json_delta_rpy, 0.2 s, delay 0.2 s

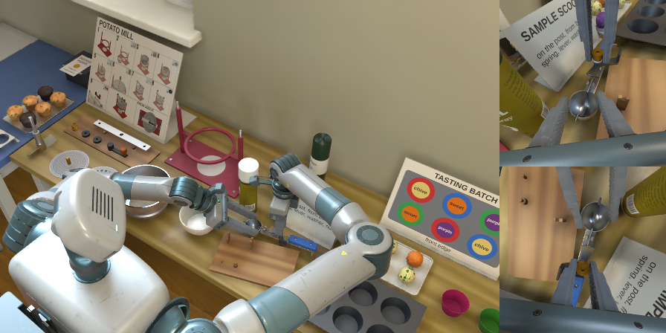R 620 -65 73, 0 0 -100, 94 33 0, 22. L 599 23 42, 49 -59 -64, -77 -64 0, 52. Base. Camera -191 -546 1317, 56 41 -72, 60 -80 1

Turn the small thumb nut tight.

{"right": {"position": {"x": 0.0, "y": 0.1, "z": 0.0}, "rotation": {"roll": -0.6, "pitch": 0.0, "yaw": -20.6}, "grip": 0.11}, "left": {"grip": 0.36}}
